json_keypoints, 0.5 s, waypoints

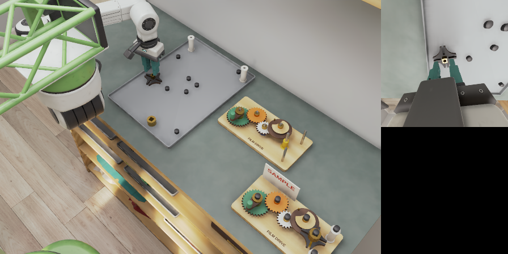R 720 209 879, 0 -1 -100, 24 -97 1, 26. Base. Camera 87 -632 1916, 42 43 -80, 70 -71 -2
{"arm": {"points": [719.9, 210.0, 999.3, 714.2, 231.6, 879.1, 725.3, 186.9, 879.4]}, "base": [0.0, 0.0, 0.000]}

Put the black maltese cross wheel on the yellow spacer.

{"arm": {"points": [720.9, 209.1, 967.8, 715.4, 230.7, 847.7, 726.0, 185.9, 848.0]}, "base": [0.2, 0.0, 0.000]}
